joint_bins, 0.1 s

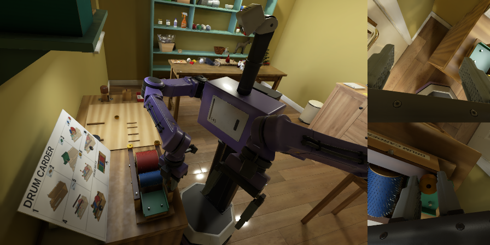R joints 99 8 85 84 66 106 -150, 472 58 122, 0 -1 -100, -19 98 -1, 26. L joints 152 66 54 121 69 94 23, 490 270 295, 50 1 -87, 3 -100 0, 94. Torso joints 763. Base. Camera 754 355 698, -58 -57 -58, -76 64 13

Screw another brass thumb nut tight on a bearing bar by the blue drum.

127 128 128 128 127 128 129 47 128 128 128 128 128 128 128 255 128 128 128 128
